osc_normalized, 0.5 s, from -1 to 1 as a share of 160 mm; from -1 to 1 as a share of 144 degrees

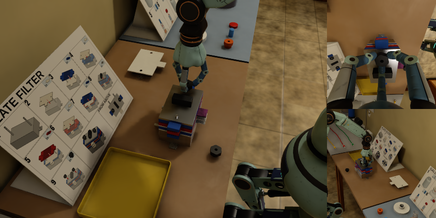R 385 12 134, 0 0 -100, -91 41 0, 29, tips 0 -21 147, 20 11 146, -20 12 146. Camera 176 647 707, 29 -63 -72, -91 -42 0

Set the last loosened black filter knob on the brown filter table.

[0.000, -0.001, 0.019, 0.000, 0.000, 0.051, 0.80, 0.000, -0.024, 0.013, 0.020, 0.016, 0.010, -0.019, 0.000, 0.016]
